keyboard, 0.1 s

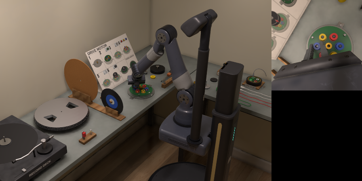R -6 1213 2085, -7 82 57, 99 -1 13, 24. Base. Camera 1261, 0 51 86, 100 0 0

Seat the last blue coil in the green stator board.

> a1 f2 w1 x8
